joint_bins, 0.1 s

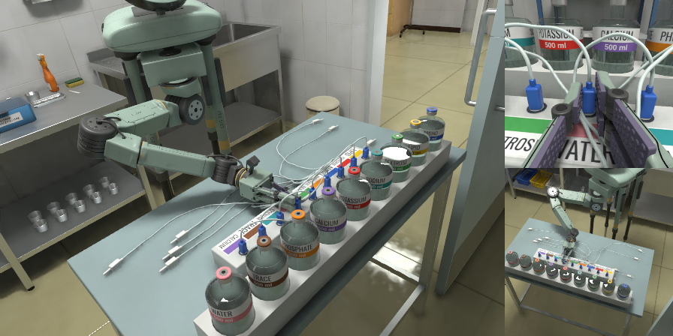R joints 54 103 -114 136 -26 -54 -60, 752 174 79, 86 52 -4, 52 -86 1, 14. Torso joints 584. Base. Camera 1464 -99 666, -82 21 -53, 31 94 -12

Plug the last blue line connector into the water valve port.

128 127 127 128 126 127 128 55 128 128 128 128
